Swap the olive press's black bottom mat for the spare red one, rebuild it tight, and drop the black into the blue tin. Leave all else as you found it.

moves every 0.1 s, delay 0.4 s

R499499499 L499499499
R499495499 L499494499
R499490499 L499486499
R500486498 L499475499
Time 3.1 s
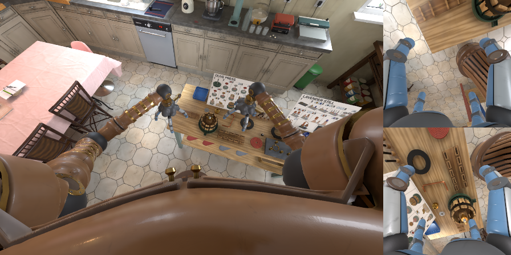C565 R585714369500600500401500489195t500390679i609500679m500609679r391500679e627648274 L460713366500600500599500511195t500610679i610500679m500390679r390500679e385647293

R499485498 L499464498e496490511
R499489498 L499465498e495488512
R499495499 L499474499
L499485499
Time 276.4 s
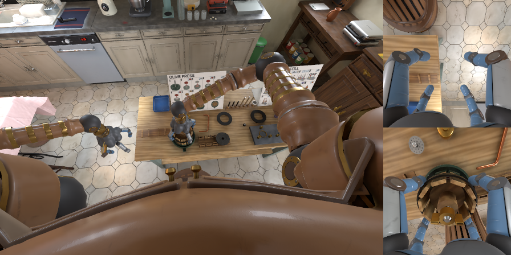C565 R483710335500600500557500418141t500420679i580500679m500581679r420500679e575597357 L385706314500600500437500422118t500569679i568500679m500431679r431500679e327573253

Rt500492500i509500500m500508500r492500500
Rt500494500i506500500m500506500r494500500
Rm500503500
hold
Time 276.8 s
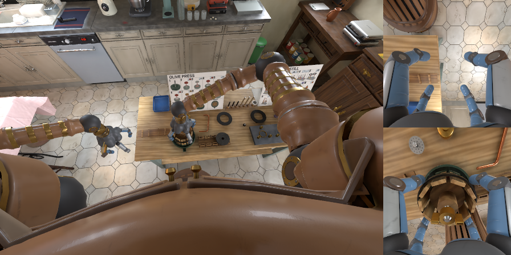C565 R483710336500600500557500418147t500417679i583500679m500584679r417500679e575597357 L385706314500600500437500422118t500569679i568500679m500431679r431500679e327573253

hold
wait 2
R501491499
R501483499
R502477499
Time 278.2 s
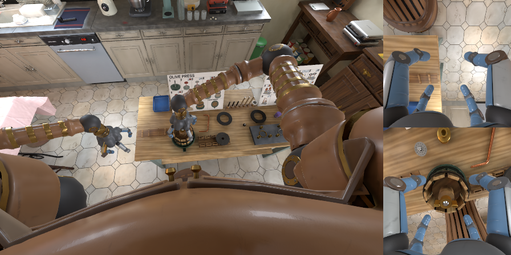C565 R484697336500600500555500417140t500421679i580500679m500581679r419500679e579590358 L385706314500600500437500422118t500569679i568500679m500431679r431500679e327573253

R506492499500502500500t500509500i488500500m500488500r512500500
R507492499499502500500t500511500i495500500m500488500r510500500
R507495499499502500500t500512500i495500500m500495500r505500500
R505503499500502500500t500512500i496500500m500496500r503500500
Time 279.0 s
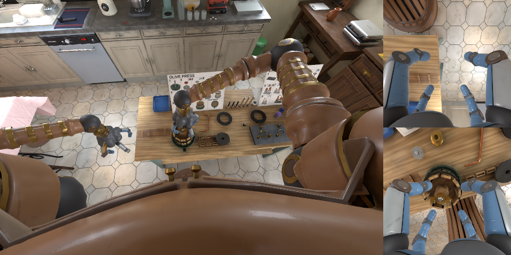C565 R488691336500600500550500414098t500439679i558500679m500557679r443500679e584585358 L385706314500600500437500422118t500569679i568500679m500431679r431500679e327573253

hold
hold
hold
R500500504
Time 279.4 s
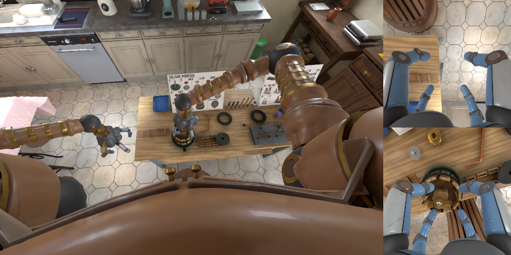C565 R489697336500600500550500413090t500444679i554500679m500554679r447500679e584588357 L385706314500600500437500422118t500569679i568500679m500431679r431500679e327573253

R499500509
R497499513
R498499517
R505499521
R514500523501500500500
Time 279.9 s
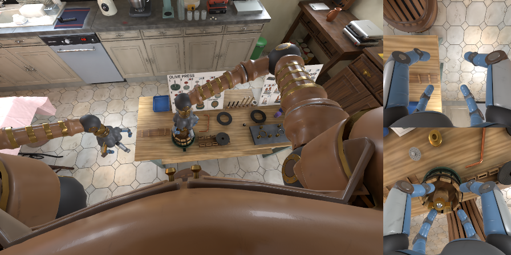C565 R488697337500600500550500413090t500445679i554500679m500555679r446500679e584589357 L385706314500600500437500422118t500569679i568500679m500431679r431500679e327573253

R522500516
R528500506r502499499
R528500493
R524500482r503501499e517495495
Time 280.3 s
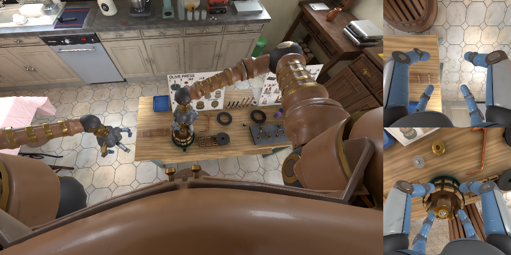C565 R489697346500600500550500413090t500445679i554500679m500555679r444501679e585587357 L385706314500600500437500422118t500569679i568500679m500431679r431500679e327573253

R513500474r503502500e508498498
R501500470r502505500e497506500
R490501472
R480501479r498505500
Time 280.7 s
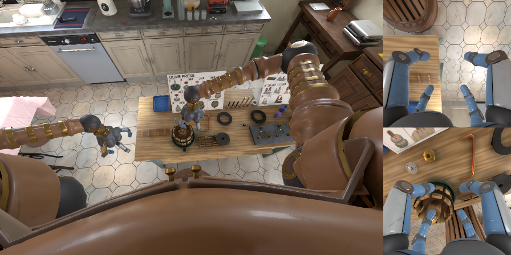C565 R500697347500600500550500413090t500445679i554500679m500555679r444497679e594585354 L385706314500600500437500422118t500569679i568500679m500431679r431500679e326573253

R473501492r497503501
R473501504r496501501
R479500516r496499501
R488499523r497498501
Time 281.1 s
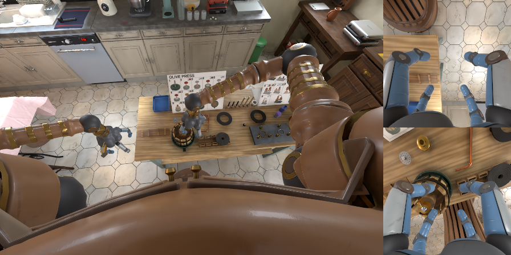C565 R498697336500600500549501413090t500445679i554500679m500555679r449500678e594587354 L384706314500600500437500422118t500569679i568500679m500431679r431500679e326573253

R500499526r498497500
R512499525r499496500
R522500518r501495500
R528500508r503496499
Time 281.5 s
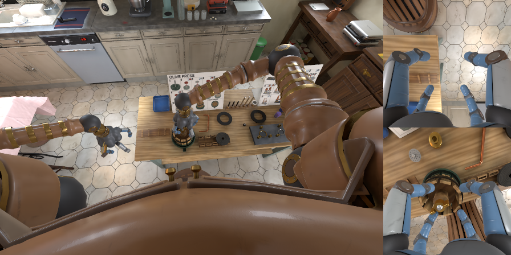C565 R488698339501600500550500413090t500445679i554500679m500555679r446504679e584589357 L385706314500600500437500422118t500569679i568500679m500431679r431500679e327573253

R528500494
R524500483r505500499e517495495
R515500475e508499497
R504500471r503503500
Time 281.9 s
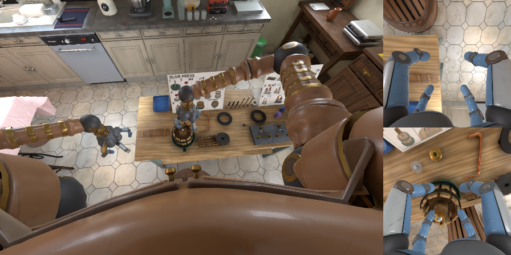C565 R494698349500600500550500413090t500445679i554500679m500555679r441499680e588587356 L385706314500600500437500422118t500569679i568500679m500431679r431500679e327573253

R491501472r501504500
R481501477r499505501
R474501489r497505501
R472501502r496504501
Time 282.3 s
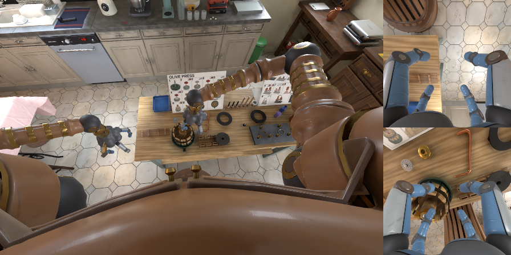C565 R502697342500600501549501413090t500445679i554500679m500555679r447494678e597586353 L384706314500600500437500422118t500569679i568500679m500431679r431500679e326573253

R477500514r496502501
R486500522r496499500
R499500526
R510499526r498496500
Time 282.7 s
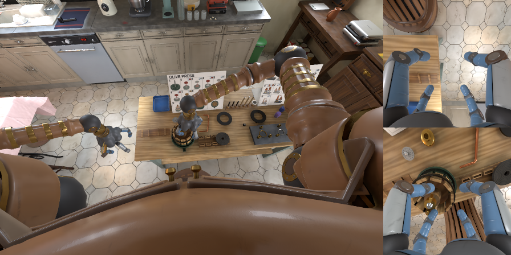C565 R493698335500600500550500413090t500445679i554500679m500555679r448502679e589590355 L384706314500600500437500422118t500569679i568500679m500431679r431500679e326573254

R521499519
R527500509r502496500
R528500496r504497500e523494494
R525500485r505500499e520496494
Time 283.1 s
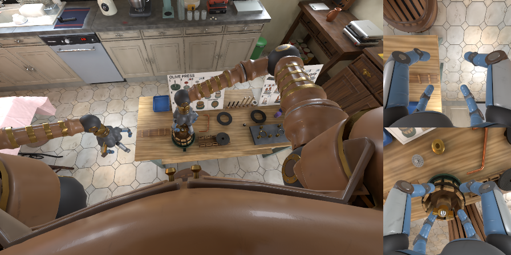C565 R489698345501600500550500413090t500445679i554500679m500555679r442504679e584590357 L385706314500600500437500422118t500569679i568500679m500431679r431500679e327573253

R516500475r505503499e511500496
R505500470r504504500
R493501471r501505500
R482501477r499505501
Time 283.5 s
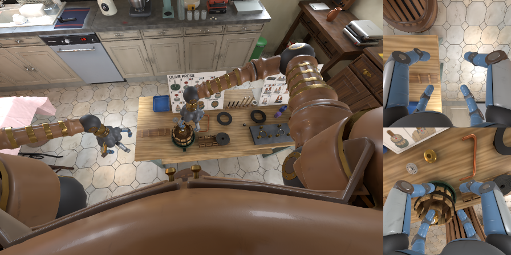C565 R499698347500600500550500413090t500445679i554500679m500555679r442496679e594587354 L385706314500600500437500422118t500569679i568500679m500431679r431500679e327573253

R475501488r497505501
R472501500r496503501
R477500512r496501500
R484500521r496498500
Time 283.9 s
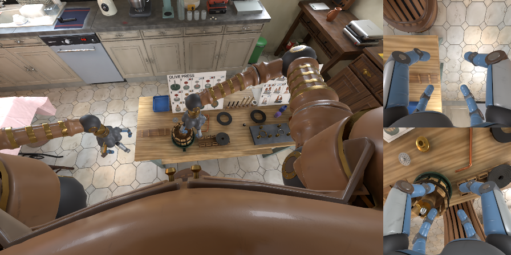C565 R499698337500600500549501413090t500445679i554500679m500555679r450499678e595588353 L384706314500600500437500422118t500569679i568500679m500431679r431500679e326573253

R497500526
R509499526r498496500
R520499520
R526500511r502496500
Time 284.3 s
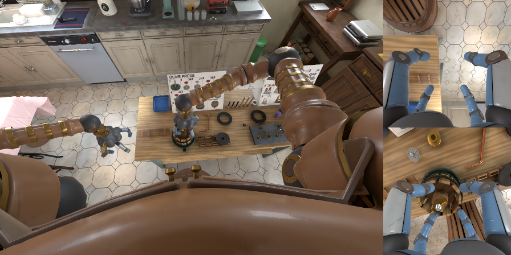C565 R489699339501600500550500413090t500445679i554500679m500555679r446504679e585591356 L385706314500600500437500422118t500569679i568500679m500431679r431500679e327573253

R528500498r504497500
R526500487
R518500477r505502500e512498496
R508500471
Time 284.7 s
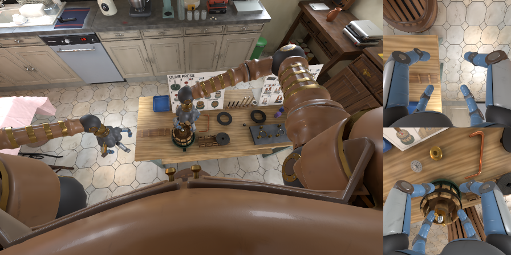C565 R493699348500600500550500413090t500445679i554500679m500555679r441500679e588589356 L385706314500600500437500422118t500569679i568500679m500431679r431500679e327573253

R495501469r500508500
R483502475r498505500
R474501486r496505500
R472501497
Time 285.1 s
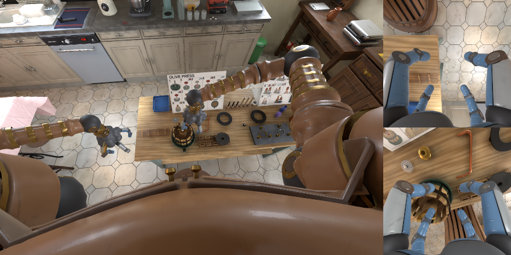C565 R502699343499600501549501413090t500445679i554500679m500555679r448493678e597588353 L384706313500600500437500422118t500569679i568500679m500431679r431500679e326573253

R478501506r495502501
R487500510
R495499507r497498501
hold
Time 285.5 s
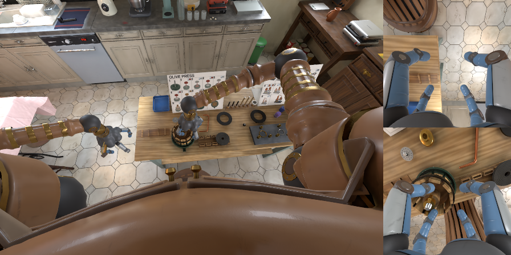C565 R493699335500600500550500413090t500445679i554500679m500555679r448501678e590592355 L384706314500600500437500422118t500569679i568500679m500431679r431500679e326573254

Rr498497500
Rr499497500
R499499499500499500500r500496500
R495500496500493500500
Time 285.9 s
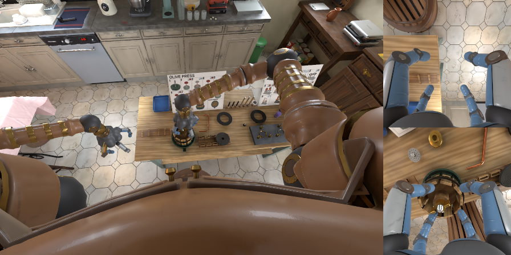C565 R488700338501600500550500413090t500445679i554500679m500555679r444503679e584593356 L385706314500600500437500422118t500569679i568500679m500431679r431500679e327573253

R492501494500487500500t500503500i497500500m500497500r503497500
R490501493500484500500t500509500i492500500m500491500r501500500
R491501493500484500500t500512500i488500500m500487500
R495500495500490500500t500512500i488500500m500488500
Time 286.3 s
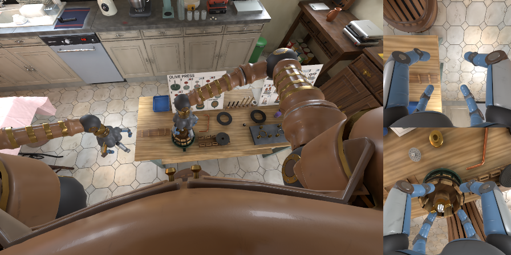C565 R488700338500600500552500415090t500445679i554500679m500555679r444501679e584593356 L385706314500600500437500422118t500569679i568500679m500431679r431500679e327573253

R499500497t500505498i491500497m500491497r513501497
Rt500501500i499500500m500498500r503500500
Rt500504500i496500500m500496500r506500500
Rt500510501i491500501m500492501r507500501
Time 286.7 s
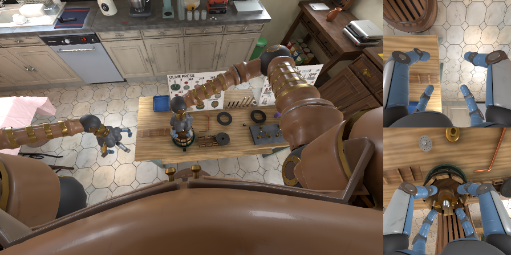C565 R483700335501600500570500429070t500455679i546500679m500545679r445500679e577591358 L385706314500600500437500422118t500569679i568500679m500431679r431500679e327573253

Rt500511500i489500500m500489500r511500500
Rt500511500i489500500m500488500r512500500
Rt500505500i496500500m500495500r512500500
Rt500504500i496500500m500496500r512500500
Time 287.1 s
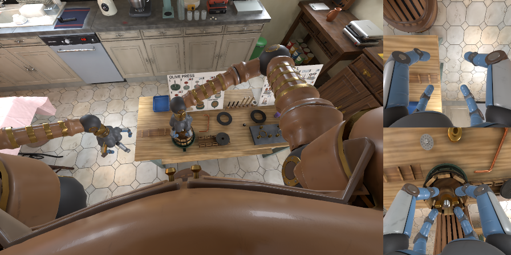C565 R483700335501600500571500429058t500461679i540500678m500539679r451500679e576591358 L385706314500600500437500422118t500569679i568500679m500431679r431500679e327573253

Rt500502499i497500499m500496499r503500499
Rt500510496i486500494m500485493r511500494
Rt500501500i498500500m500499500r504500500
Rt500503498i496501498m500496498r506500498
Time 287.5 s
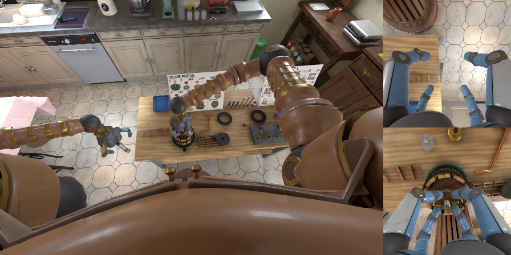C565 R483700335501600500571500429035t500473679i529500679m500528679r466500679e577591358 L385706314500600500437500422118t500569679i568500679m500431679r431500679e327573253

Rt500507496i491501496m500490495r509500496
Rt500509496i490501495m500487494r511500495
Rt500506497i492501496m500491495r507500497
Ri493502497r505500498
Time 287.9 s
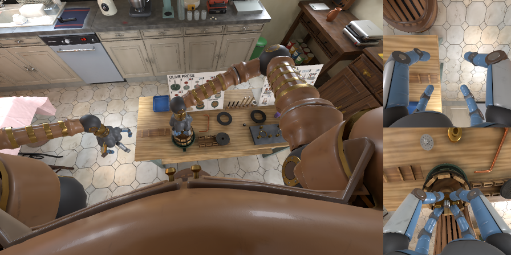C565 R483700335501600500571500429028t500476678i524499677m500523677r474500677e577591358 L385706314500600500437500422118t500569679i568500679m500431679r431500679e327573253

Ri494502497m500492496r504500498
Rt500505498i495502498m500493497
hold
R501499499500502500500t500508496i491502495m500489494r508500496
R501499499500512500500t500515491i481502489m500479487r518499490
R501499499500524501500t500514492i482502490m500480488r517499491
R501499499500534501500t500515492i481502489m500478487r518499490e508516494
R501498499500541500500t500517491i478503487m500475485r521499488
R501498499501543500500t500519488i475503484m500472482r524499485
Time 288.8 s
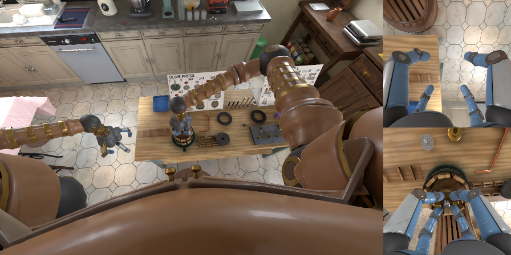C565 R483700335501600500570500428025t500477677i523499677m500522677r477500676e577591358 L385706314500600500437500422118t500569679i568500679m500431679r431500679e327573253

R501498499501541500500t500520488i474503484m500471481r526499484
R502498499500537500500r525498484
R502498499500533500500
R502498499500530500500
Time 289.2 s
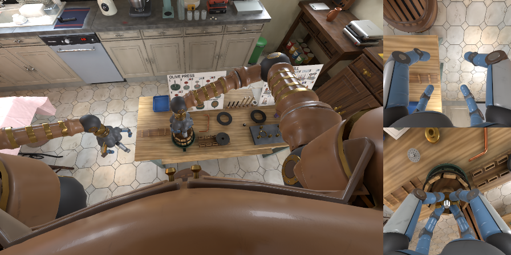C565 R483700335500600500528500404024t500478677i522499676m500521676r477500675e580598355 L385706314500600500437500422118t500569679i568500679m500431679r431500679e327573253

R502498499500528500500
R502498499500527500500i474505484r525496484
R502498499501527500500
R502498499501528500500i474508483m496470480r525493484e501514492
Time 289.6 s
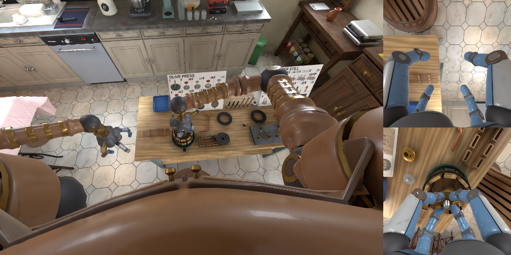C565 R483701335500600500471500404023t500478677i521498676m500521676r478501675e584609350 L385706314500600500437500422118t500569679i568500679m500431679r431500679e327573253

R502498498500527500500
R501499499500498500500i474512483m493470480r524489484
Ri474514484r524487484
hold
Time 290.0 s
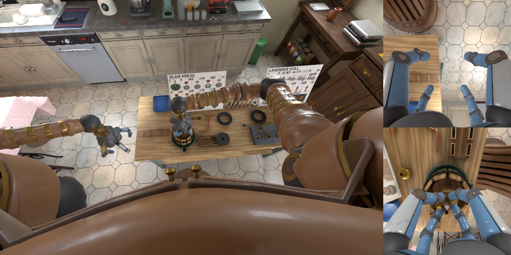C565 R483701335500600500435500424023t500479677i522496676m503521676r478504675e586617346 L385706314500600500437500422118t500569679i568500679m500431679r431500679e327573253

hold
Ri476513484r525488484
hold
R501499500500505500500i476515484m494470480r525487484
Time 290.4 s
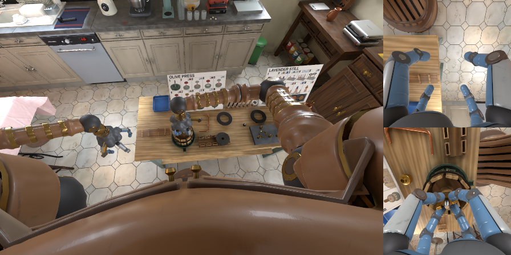C565 R483701335500600500429500430023t500478677i521496676m502521676r478504675e586618345 L385706314500600500437500422118t500569679i568500679m500431679r431500679e327573253

R501499499500511500500
R501499499500519501500i476516484r525485483
R501499499500525501500
R501499499500522500500i476519484m492470480r525483483
R501499499500516500500
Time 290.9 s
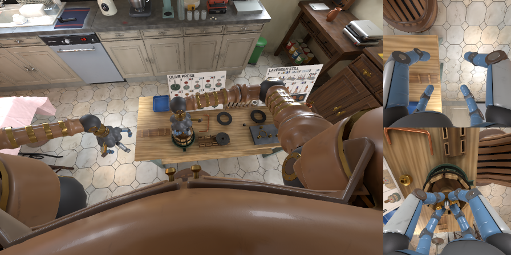C565 R483701335500600500426500433023t500479677i521496676m502521676r478504675e586618345 L385706314500600500437500422118t500569679i568500679m500431679r431500679e327573254

R501499499500500500500i476522484m489470480r524479483
Rt500520488i476524484r524477483
hold
hold
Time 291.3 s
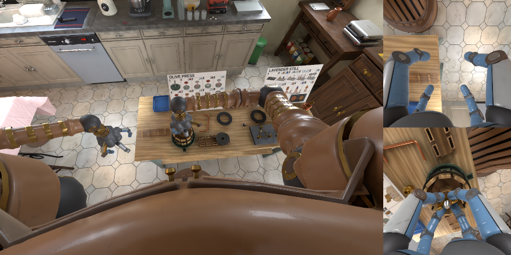C565 R483701335500600500410500456023t500478677i521494676m504521676r479507675e587623341 L385706314500600500437500422118t500569679i568500679m500431679r431500679e327573253

hold
R501499499500501500500t500519488i476520484m491470480r525480483
R501499499500493500500t500509495i488509493m496485492r513491493
R501499499500485501500t500499500i500499500m501500500r500501500
R501499499500479501500i501499500m501501500r499501500
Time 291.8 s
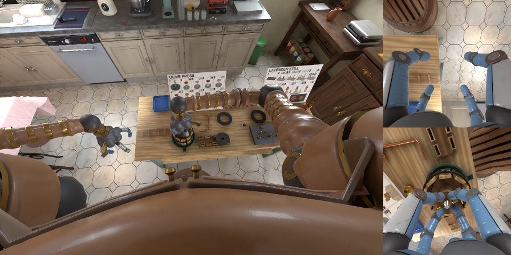C565 R483701335500600500412500452023t500478677i521495676m503521676r479505675e587623342 L385706314500600500437500422118t500569679i568500679m500431679r431500679e327573253

R501499500500477500500t500499500i502499500m501501500r499502500
R501493500500485500500t500499499i501499499m501501499r499502499
R502486499t500497499i502499499m501502499r498501499
R505477499t500490500i509502500m500510500r491498501
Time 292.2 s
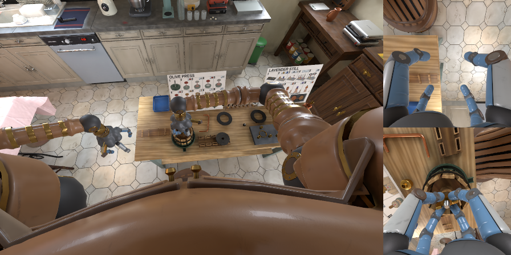C565 R483701335500600500422500437026t500477677i522496676m502522677r477503676e587621344 L385706314500600500437500422118t500569679i568500679m500431679r431500679e327573254

R510472499500500500500t500494502i507504502m498507502r493496503
R524474500500498500500t500491502i511504503m498511502r489496503e522481502
R539481501500497500500t500489501i513503502m498513501r486497502
R548488501500496500500t500484501i517502501m499517501r482498501
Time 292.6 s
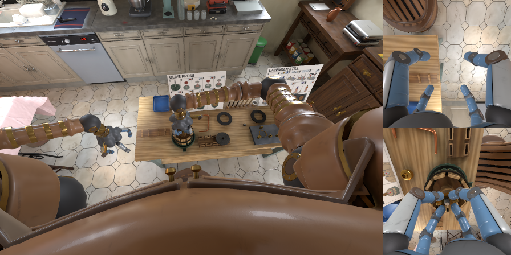C565 R483696335500600500435500424031t500474676i525495676m503525676r475505675e586615346 L385706314500600500437500422118t500569679i568500679m500431679r431500679e327573253

R552492502500496500500t500482501i518501501m499518501r481499501
R554494502500496499500r488499500
R553496501499496499500t500493500i508500500m500508500r494500500
R552497502499496500500m500503500r498500500
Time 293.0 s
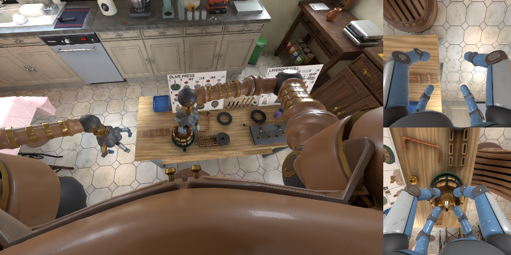C565 R496686336499600500438500422058t500461678i539499678m501539678r460501678e597608346 L385706314500600500437500422118t500569679i568500679m500431679r431500679e327573253

R553498503500496500500
R554498502500496499500
R553498502500496499500
R553499502500496499500
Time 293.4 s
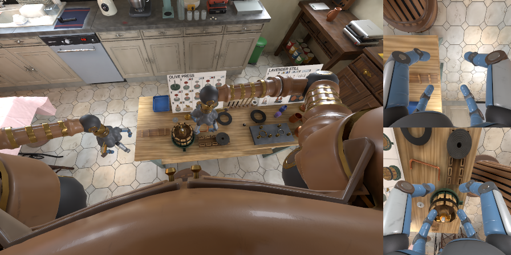C565 R518684337499600500443500418089t500445679i554500679m500554679r446500679e619601337 L384706314500600500437500422118t500569679i568500679m500431679r431500679e326573253

R553499502500496499500
R553499502499496500500
R553499502499496500500
R553499502500496500500
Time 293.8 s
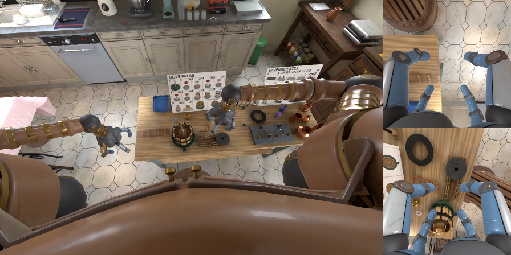C565 R541684339499600501448500414090t500445679i555500679m500554679r446500679e639591322 L384706314500600500437500422118t500569679i568500679m500431679r431500679e326573253

R553500502500496500500
R553500502500496499500
R553500502500496499500e515474467
R552500501500496500500
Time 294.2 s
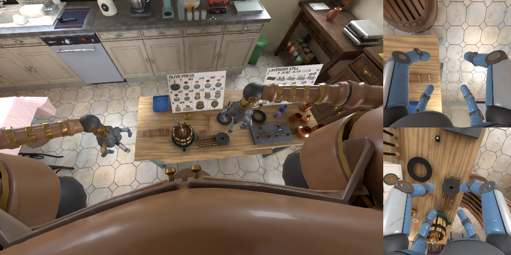C565 R565683340499600500454500411090t500445679i555500679m500554679r446500679e654580304 L384705314500600500437500422118t500569679i568500679m500431679r431500679e326573254

R552500502501496500500
R552500502501496500500
R553500502500496500500
R553500502500496499500
